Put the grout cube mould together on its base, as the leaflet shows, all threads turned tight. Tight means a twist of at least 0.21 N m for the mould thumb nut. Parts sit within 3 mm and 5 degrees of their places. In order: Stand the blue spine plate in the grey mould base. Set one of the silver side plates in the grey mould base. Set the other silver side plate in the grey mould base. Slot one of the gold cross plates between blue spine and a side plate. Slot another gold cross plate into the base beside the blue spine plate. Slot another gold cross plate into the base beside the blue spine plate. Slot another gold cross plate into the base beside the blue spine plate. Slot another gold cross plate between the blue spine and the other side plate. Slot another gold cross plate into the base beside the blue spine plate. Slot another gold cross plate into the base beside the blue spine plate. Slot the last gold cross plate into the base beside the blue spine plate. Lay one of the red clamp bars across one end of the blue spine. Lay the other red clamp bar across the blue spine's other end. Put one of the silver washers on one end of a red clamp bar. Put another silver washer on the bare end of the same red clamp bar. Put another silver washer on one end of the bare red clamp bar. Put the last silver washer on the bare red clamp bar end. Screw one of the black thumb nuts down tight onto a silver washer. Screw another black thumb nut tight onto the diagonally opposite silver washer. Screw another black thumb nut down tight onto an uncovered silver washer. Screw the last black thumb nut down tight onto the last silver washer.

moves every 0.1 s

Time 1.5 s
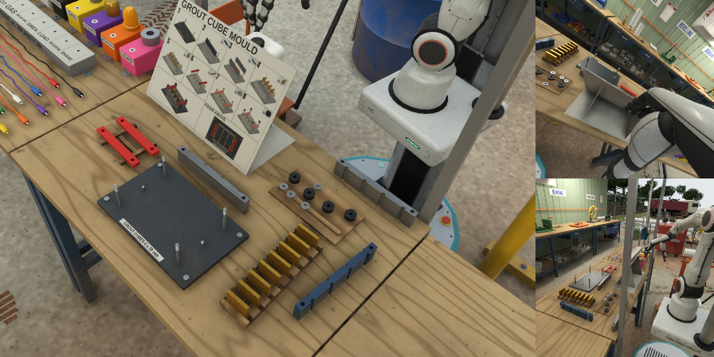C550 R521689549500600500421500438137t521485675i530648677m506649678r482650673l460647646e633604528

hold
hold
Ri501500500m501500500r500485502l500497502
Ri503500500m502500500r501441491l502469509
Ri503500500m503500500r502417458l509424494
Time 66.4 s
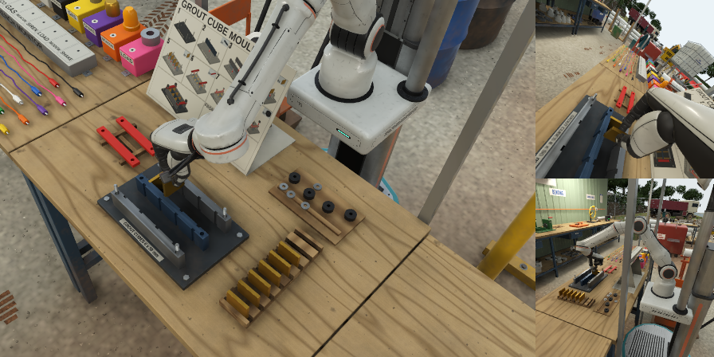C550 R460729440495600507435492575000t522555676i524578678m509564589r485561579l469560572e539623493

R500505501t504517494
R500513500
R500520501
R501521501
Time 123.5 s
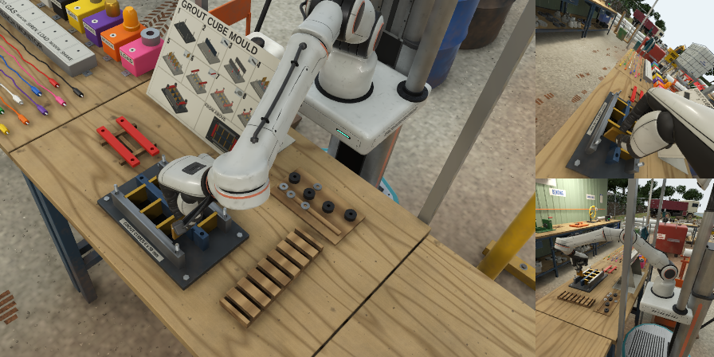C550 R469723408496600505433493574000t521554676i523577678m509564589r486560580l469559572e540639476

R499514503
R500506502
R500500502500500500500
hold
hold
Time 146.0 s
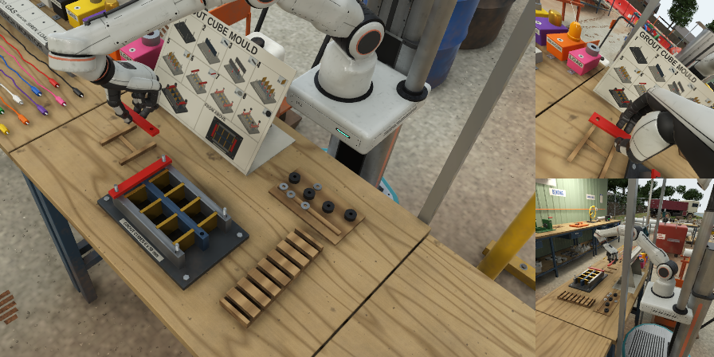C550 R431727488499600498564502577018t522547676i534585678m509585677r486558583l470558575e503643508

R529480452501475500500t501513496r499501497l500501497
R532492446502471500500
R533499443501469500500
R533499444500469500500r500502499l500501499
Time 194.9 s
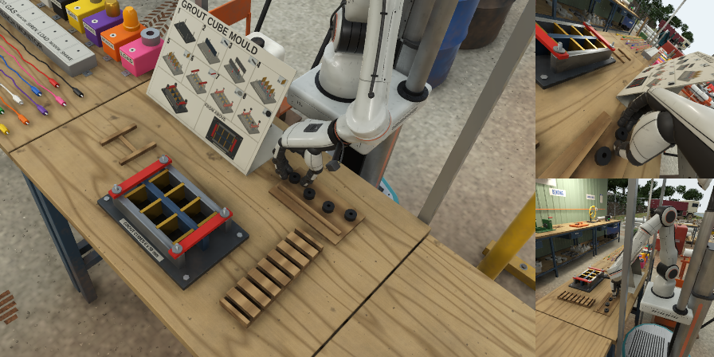C550 R533749463500600500417499555030t521541676i533592678m509592678r486557594l470555584e568607515

Rt500503500i500495500m500495500
Rt500503500i500495500m500495500
Rt500499500i501500500m500495500
Rt501500500i500499500m500499500
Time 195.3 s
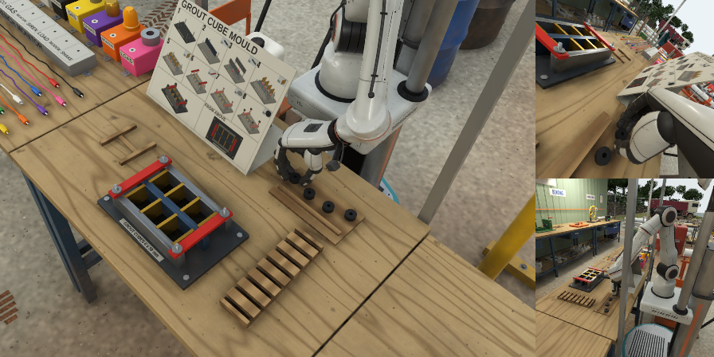C550 R533749463500600500417499555023t521543677i534588678m509586678r486557594l470555584e568607515

Rt500505499i499498499m500499499r500500499
Rt500509498i499496499m500498498r500500496l501501497
R499494501t500505499i500498499m500499499l501501496
R499485501t500505499i500497499m500498499r500500496
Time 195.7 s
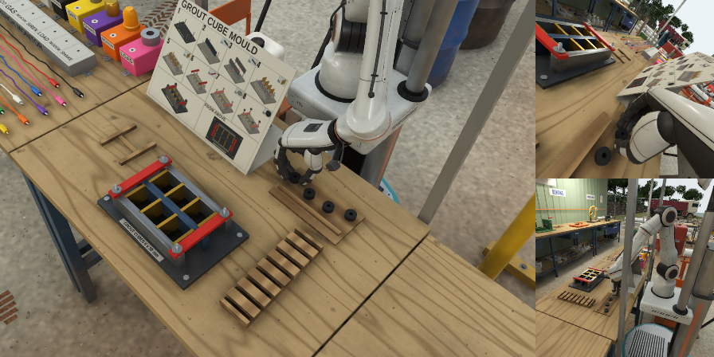C550 R533748463500600501417499555022t521544676i534587678m509586678r486557591l470556582e568607516

R497474498500499500500t500506499r500500496l501501496
R491463493500496500500i499496499m500497499r500500496
R480463484500491500500t501507498r500501496l500501497
R466473471500485500500t501508498i499495499m499496499r500501496l500501497
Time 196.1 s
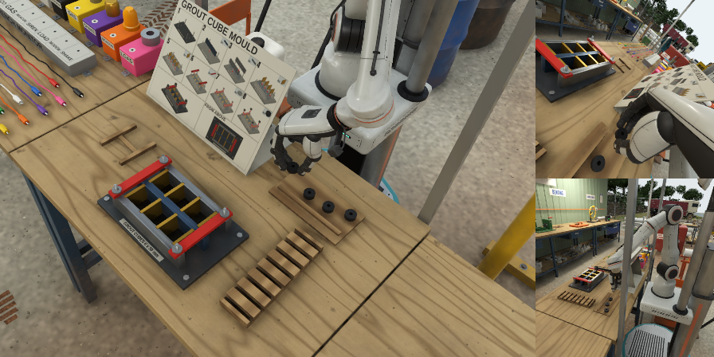C550 R529735459500600500413500549022t521544677i534587678m509586678r486557586l470557577e568604526

R456484462500482501500t501509498r500501496l500501497
R452487459500480501500r499501496l500501497
R453488460499479501500t501510497i499494498m500495498l500501497
R453488460498479501500r499502498l500501498
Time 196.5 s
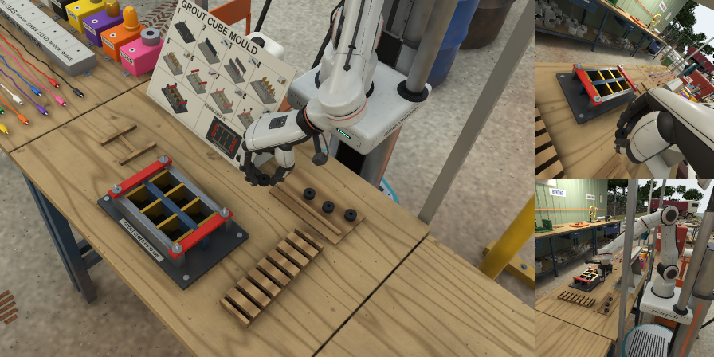C550 R510728440501600501402501521021t521545676i534587678m508586678r486558581l469559573e564606520

R456488462498481502500
R459489465499483502500
R469494473498486502500t501509498r500502499
R481503484498492501500
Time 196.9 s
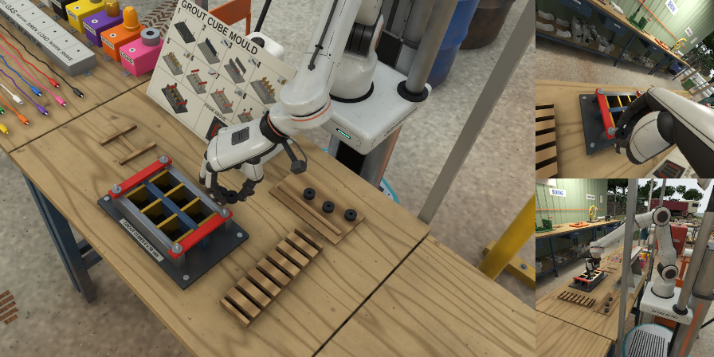C550 R493725425501600501400501495021t521544676i534587678m509585678r486560580l469559573e558608514

R492506493498496501500
R498504498
hold
hold
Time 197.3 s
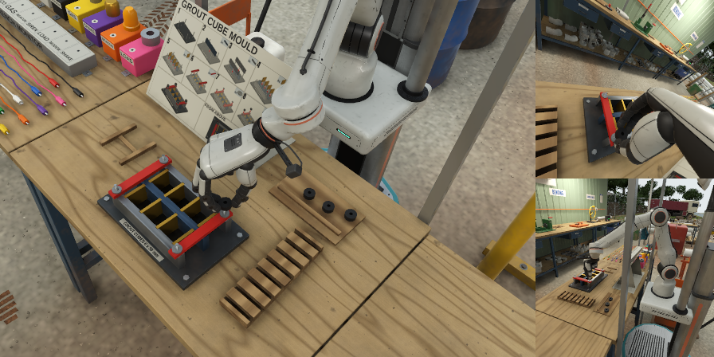C550 R491727422500600500400500492021t521544676i534587678m509585678r486561580l469559572e557609512

hold
R500503501500500501500
R500507501
R500510501
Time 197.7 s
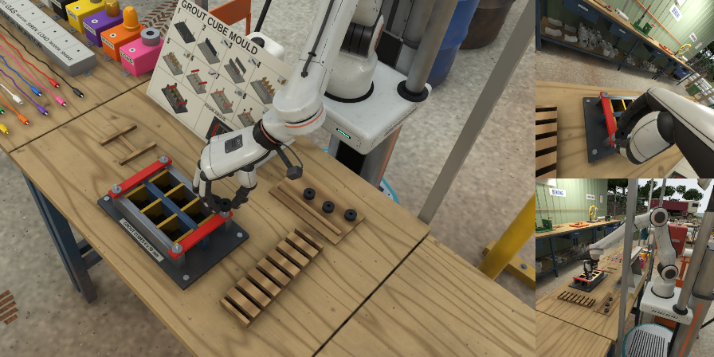C550 R491728422499600500400499492021t521544676i534587678m509585678r486561580l469559572e557609511

R500509501
hold
R500501501
hold
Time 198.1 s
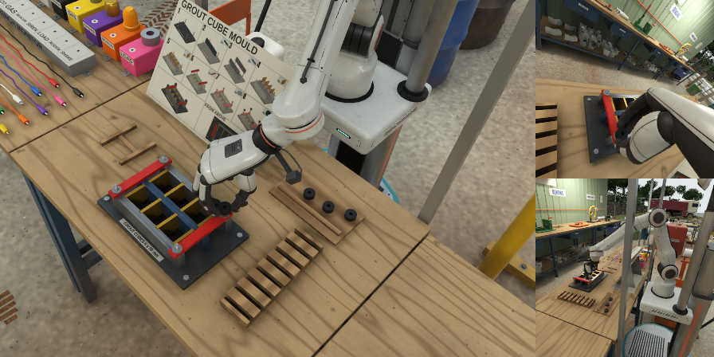C550 R491731422499600500400499492021t521544676i534586678m509585678r486561580l469559572e556610510

hold
R496500501t500508498i500496499m500497499
R492500499500500499500t500503500i500499500m500499500
R490500493t500501500i500501500m500501500
R488500488t501501499i500503500m500503500
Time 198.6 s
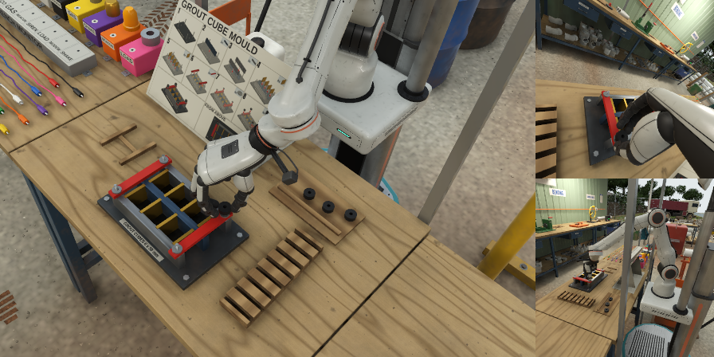C550 R489731421500600500400500492026t519538678i534585677m509584677r486561580l469559572e555610509

R485501489t502503499i500504500m500504500
R482501495i500504500m500504500
R481500504t499504498i500504500m500504500
R483499511t497505498
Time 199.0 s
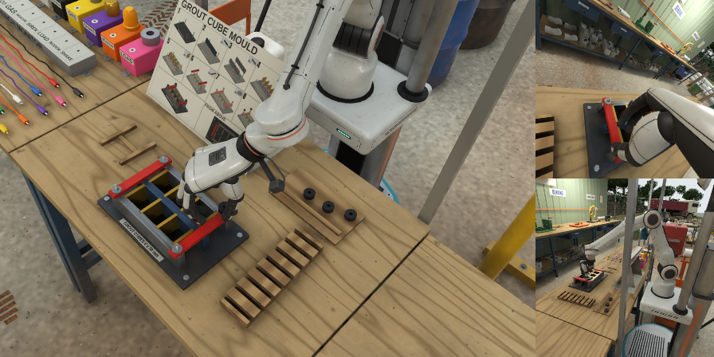C550 R483731417501600500400501492033t526535677i534590677m509589677r486561580l469559572e552612505

R489499518t494505498
R496500522t490504498
R505500523t487499500
R513502518t487493501
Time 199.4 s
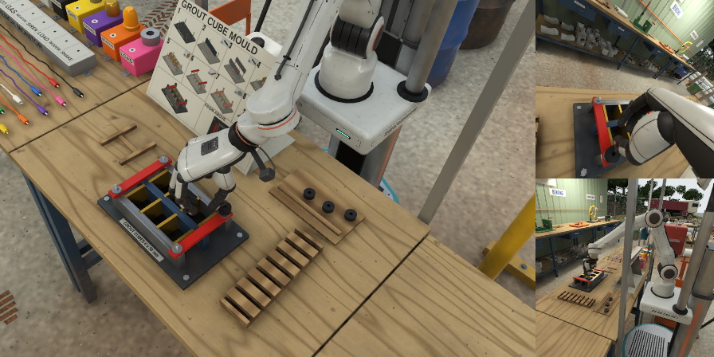C550 R480731424500600499400500493021t523549673i534592677m509591677r486561580l469559572e553610509

R518502509t491489503r501500500l499500500
R519501500t496488503
R516500491t501490502
R511500486t503494501r499500500l501500500
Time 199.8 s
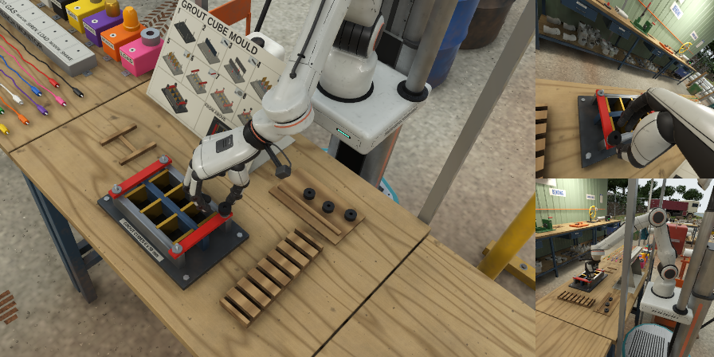C550 R487731425500600499400500492034t513536676i534592677m509591677r487561580l468559572e555609511

R502500484t505497501
R495499485t505500501
R488499489t505503500
R483499495t504505499
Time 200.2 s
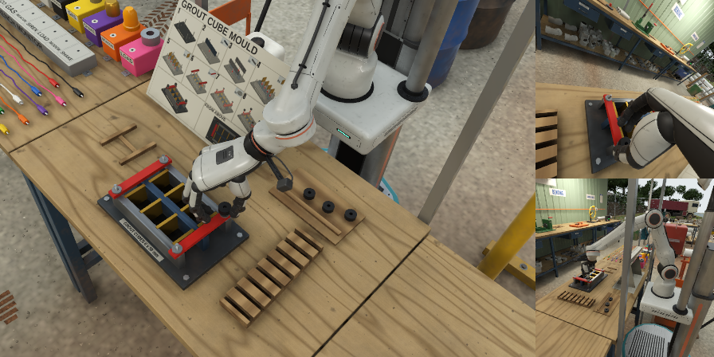C550 R486731418500600500400500492040t519530678i534592677m509591677r486561580l468559572e554612506

R482499504t503508499
R484499511t500511498
R489499518t497511498
R496500522t493509498
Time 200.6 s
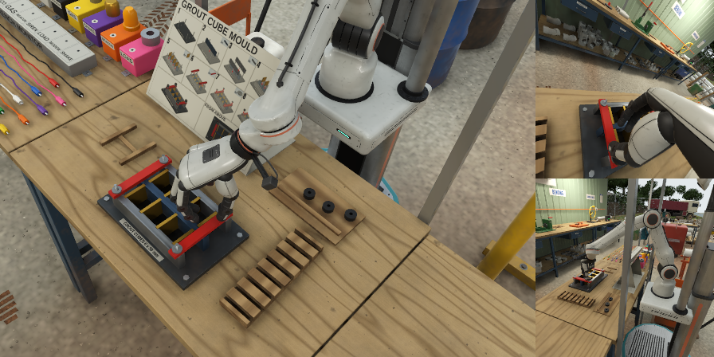C550 R480731419500600500400500492036t530534677i534592677m509591677r486561580l468559572e552612506

R504500523t489508499
R512500520t487500500
R519502511t486491502
R521502501t489487503
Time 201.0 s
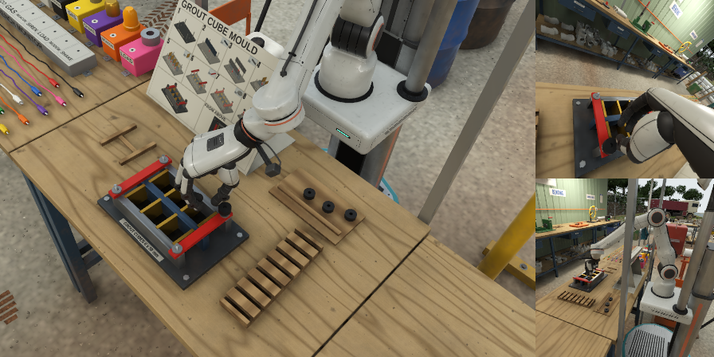C550 R483731426500600499400500493017t519553673i534592677m509591677r486561580l468559572e554609511

R517502492t494483504
R512501486t500486503
R503500483t505491501
R496499484t508496501
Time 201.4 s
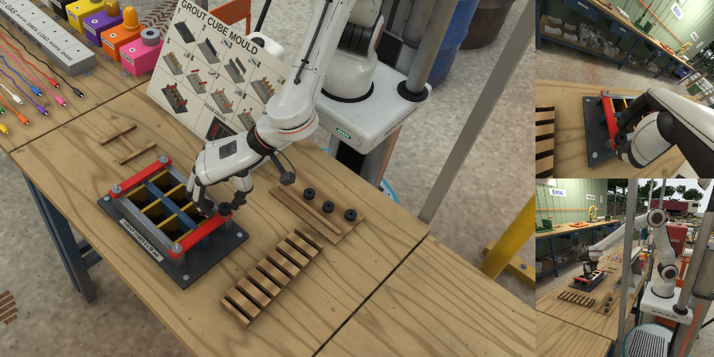C550 R488732421500600500400500492037t513533677i534592677m509591677r486561580l468559572e555611508

R488500489t507500500
R483499495t507505500
R483499504t504507499
R484499511t501511499
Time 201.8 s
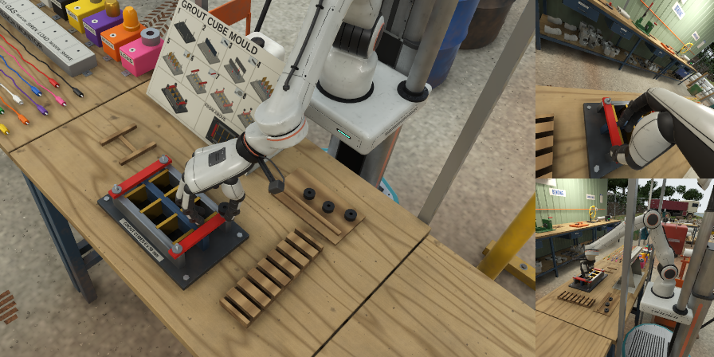C550 R483732417500600500400500492042t525528678i534592677m509591677r486561580l468559572e552613505

R489499518t497513498
R496500522t493511498
R504500523t490511498
R510500521t484510498
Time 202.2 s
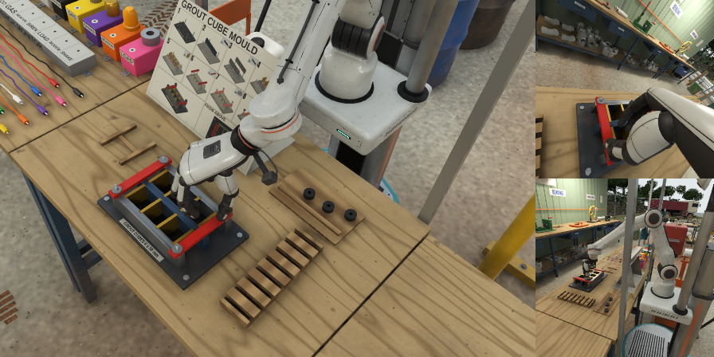C550 R481732422500600498400500493033t542537676i534592677m509591677r486561580l468559572e553611508

R515500516t479507499
R517500510t474501500
R516500504t470495501
R513500498t467488503
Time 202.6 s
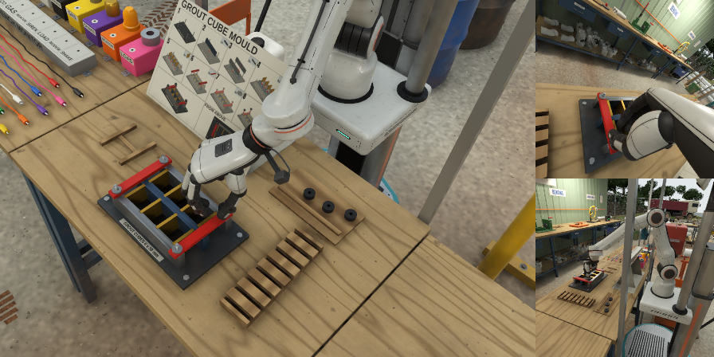C550 R486731422499600499400499494016t541554672i534592677m509591677r486561580l468559572e555610509

R506502494t467483503
R498504493t466481502
R489505496t468486499
R482503499t478497497
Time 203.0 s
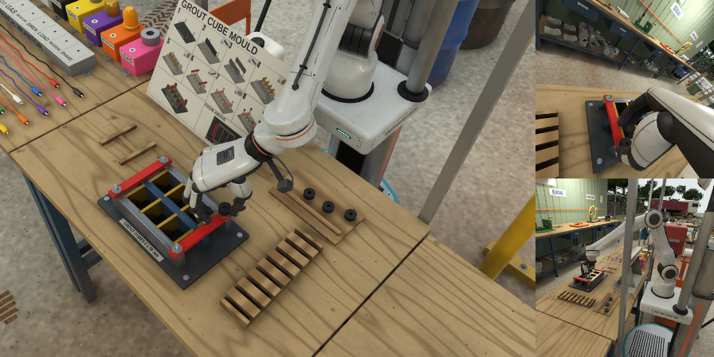C550 R486731417500600500400500493042t509528676i534592677m509591677r486561580l468559572e554612505

R481501507t489506497
R482500513t495517497
R486500518t501527498
R493499518t509530499
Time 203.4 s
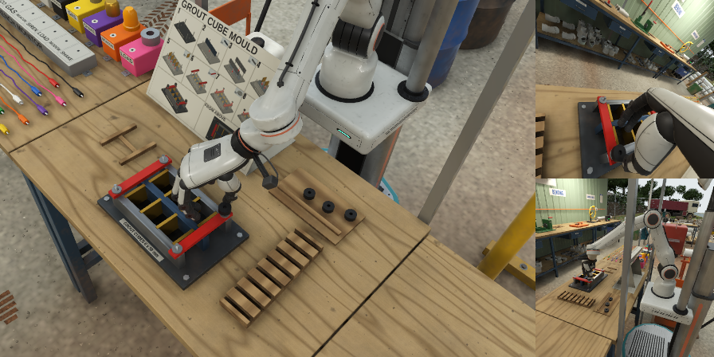C550 R480732421501600500400501492041t494529673i534592677m509591677r486561580l468559572e552612507

R504499516t513521499
R512499514t518503502i500501500m500502500r501498503l500499502
R516499507t517495504m500503501r500499505l500500505
R518500500t512493504i500502501r501496507l500498505
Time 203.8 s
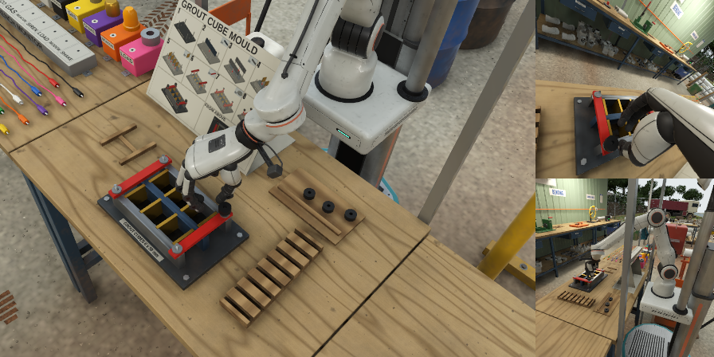C550 R484732426500600499400500492027t515544675i534592677m509592677r486559583l468558575e554610511

R515499492t507495502r499498508l501499503
R511499485t508495501r499499506l501500502
R502499481t509498501r499500503l501500502
R494499482t509502500r500500502l500500502
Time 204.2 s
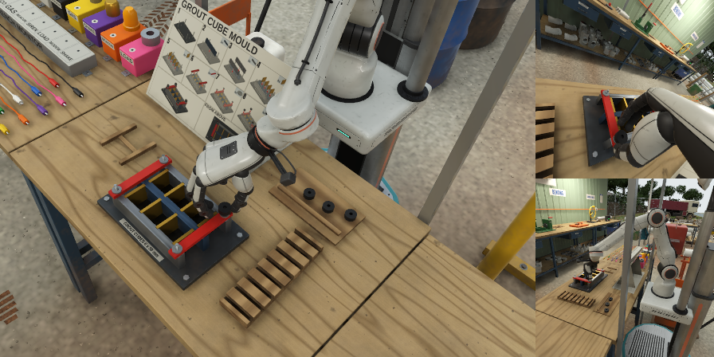C550 R488732421500600500400500492038t520534677i534594678m509593678r486557591l469558579e555611508

R486499487l500500502
R481499494t503506499l500500502
R481500504t500505499
R483499511t498505499l501499501
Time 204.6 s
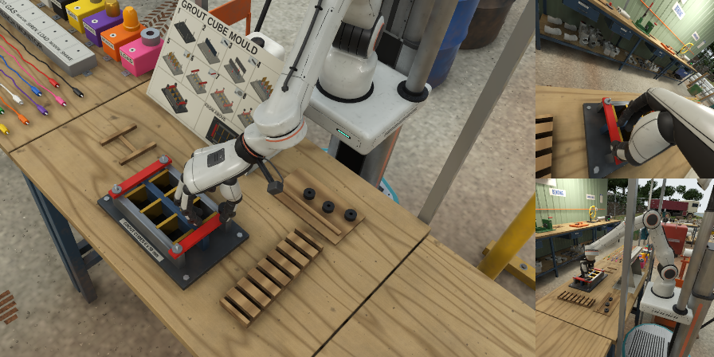C550 R482732417500600500400500492035t528538677i534594678m509593678r486557592l469557581e552613504

R489499519t495504499
R497500523t492502500l501499501
R506501522t490498500
R514502517t490493501
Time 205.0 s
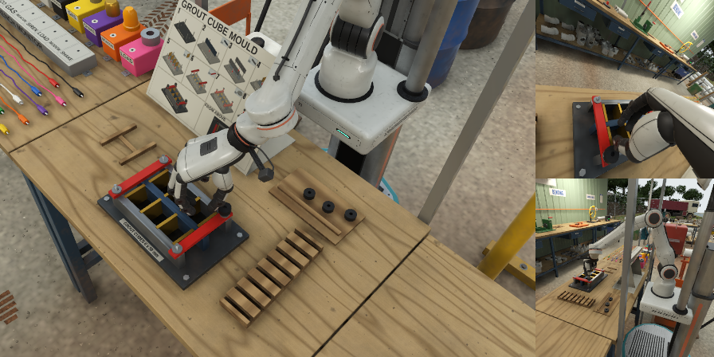C550 R479732425500600499400500492023t525549675i534594678m509593678r486557592l470556582e552611509

R520501509t492489502
R522501500t496488502
R522500490t500489502
R519499485t502493501
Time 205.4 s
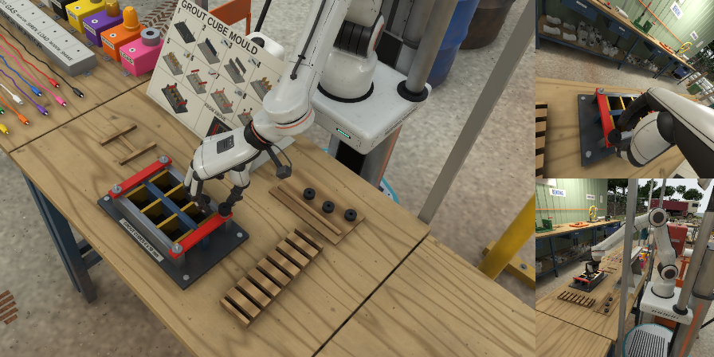C550 R488732425500600499400500492035t517537676i534594678m509593678r486557592l470556582e556609511

R512499490t504500501
Rt504504500r500500501l500499501
Rl500499502
Rr500500501
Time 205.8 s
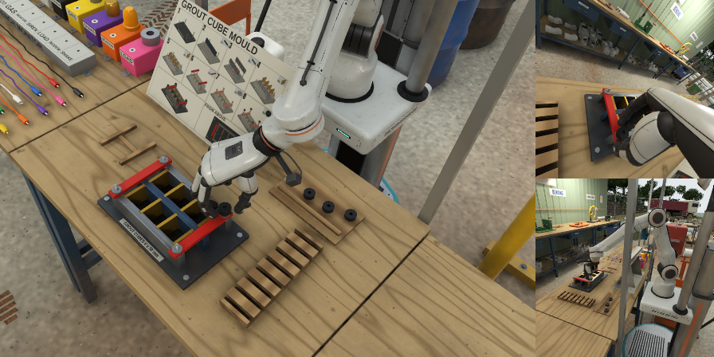C550 R491732423500600500400500492034t521538677i534594678m509593678r486557593l469555583e556610509

R500499501r500500501
hold
R497499501
R493498501500500499500
R490497497
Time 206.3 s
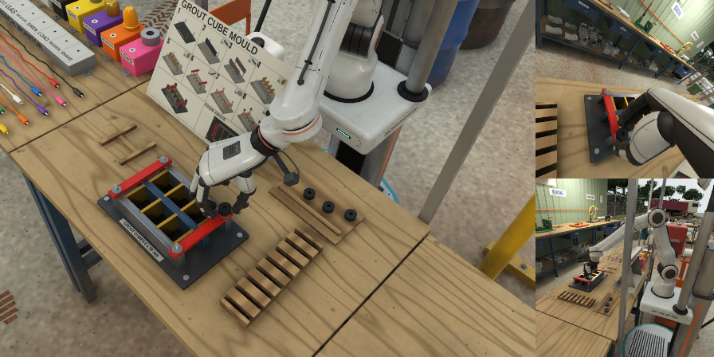C550 R490732422501600500400501492034t521539677i534594678m509593678r486557594l469555584e556610509

R490497490500500499500
R489499487t501504499
R485499490t502507499
R482499499t501509499
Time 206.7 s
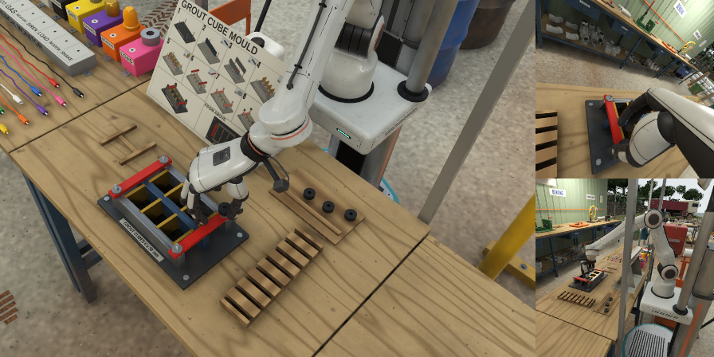C550 R485732417502600501400502492040t523533678i534594678m509593678r486557594l469555584e553612505

R482499508t499510498
R486499515t496509498
R493500520t493507498
R502500522t490502499
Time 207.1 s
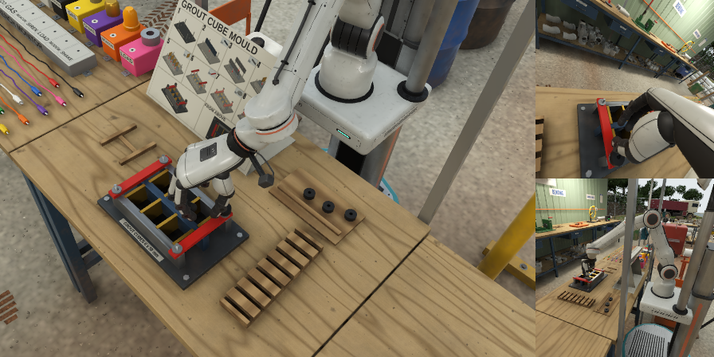C550 R479732421502600500400502492025t527547675i534594678m509593678r486557594l469555584e551612507

R510500519t491496500
R516501512t494492501
R519501504t496490502
R519501495t500489503
